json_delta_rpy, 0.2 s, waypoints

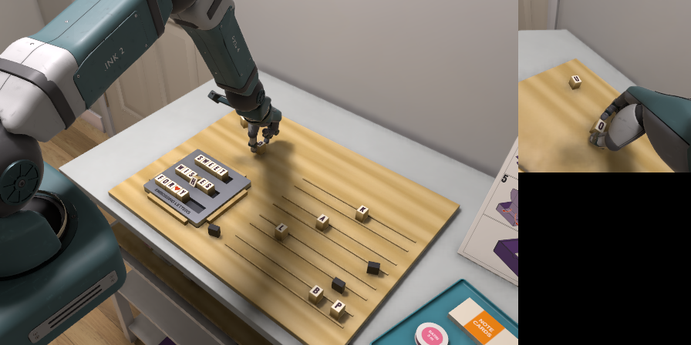R 666 165 843, -9 13 -99, 100 3 -9, 18, tips 15 24 125, 15 70 126, 6 44 74. Base. Camera -41 -484 1627, 54 50 -68, 67 -74 -1

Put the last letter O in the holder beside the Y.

{"arm": {"position": {"x": 0.0, "y": -0.1, "z": 0.1}, "rotation": {"roll": 0.1, "pitch": 0.0, "yaw": 0.1}, "grip": 0.09, "thumb": {"thumb_x": 0.0, "thumb_y": 5.9, "thumb_z": 0.0}, "index": {"index_x": 0.0, "index_y": -5.9, "index_z": 0.0}, "middle": {"middle_x": 0.0, "middle_y": 0.2, "middle_z": 0.1}}}
